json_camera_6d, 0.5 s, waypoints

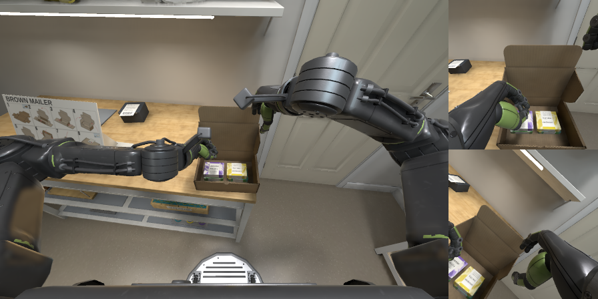R 102 -84 426, -2 46 89, -12 -88 45, 51, tips 15 14 124, 23 80 125, 7 80 125, -10 40 66, -22 39 59. L -35 18 501, 56 40 73, 27 74 -61, 0, tips 16 -44 121, 23 -54 124, 6 -53 122, -10 -40 64, -21 -39 58. Base. Head 0 48. Camera 1424, 0 -67 -74
{"right": {"position": [0.102, -0.084, 0.426], "rotation": [-0.992, 0.101, -0.069, -0.122, -0.883, 0.454], "gripper": 0.051, "thumb": [0.015, 0.014, 0.124], "index": [0.023, 0.080, 0.125], "middle": [0.007, 0.080, 0.125], "ring": [-0.010, 0.040, 0.066], "little": [-0.022, 0.039, 0.059]}, "left": {"position": [-0.035, 0.018, 0.501], "rotation": [0.784, -0.540, -0.306, 0.271, 0.741, -0.615], "gripper": 0.000, "thumb": [0.016, -0.044, 0.121], "index": [0.023, -0.054, 0.124], "middle": [0.006, -0.053, 0.122], "ring": [-0.010, -0.040, 0.064], "little": [-0.021, -0.039, 0.058]}, "base": [0.000, 0.000, 0.000], "head": [-0.002, 0.837]}

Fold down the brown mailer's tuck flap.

{"right": {"position": [0.039, -0.176, 0.463], "rotation": [-0.999, 0.035, -0.021, -0.040, -0.949, 0.312], "gripper": 0.051, "thumb": [0.015, 0.014, 0.124], "index": [0.023, 0.081, 0.125], "middle": [0.007, 0.080, 0.125], "ring": [-0.010, 0.040, 0.066], "little": [-0.021, 0.039, 0.059]}, "left": {"position": [-0.015, -0.011, 0.504], "rotation": [0.381, -0.788, -0.484, 0.614, 0.607, -0.505], "gripper": 0.010, "thumb": [0.015, -0.034, 0.125], "index": [0.024, -0.059, 0.126], "middle": [0.006, -0.060, 0.125], "ring": [-0.010, -0.040, 0.066], "little": [-0.021, -0.039, 0.060]}, "base": [0.000, 0.000, 0.000], "head": [-0.002, 0.836]}
